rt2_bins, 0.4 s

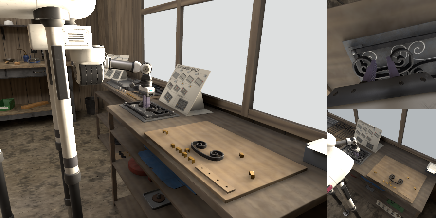R 603 219 57, 0 0 -100, -4 100 0, 29. Base. Camera 34 -1001 434, 47 84 -28, 87 -49 1

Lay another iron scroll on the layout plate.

0 127 132 118 127 128 124 175 128 128 128
